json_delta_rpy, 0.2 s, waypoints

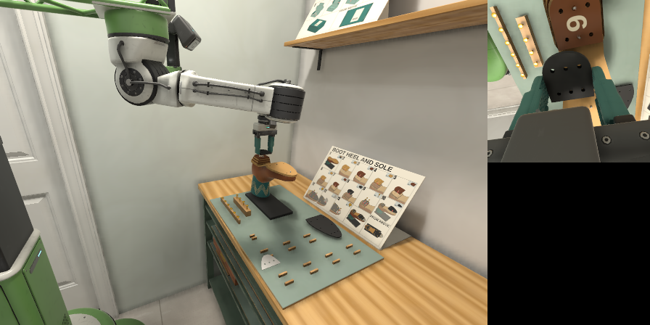R 792 126 1075, -1 0 -100, 100 -3 -1, 54. Base. Camera 287 -680 1365, 42 84 -35, 90 -44 2

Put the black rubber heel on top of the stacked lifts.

{"arm": {"position": {"x": 18.0, "y": 42.8, "z": -5.4}, "rotation": {"roll": 0.4, "pitch": -0.2, "yaw": 1.5}, "grip": 0.55}}
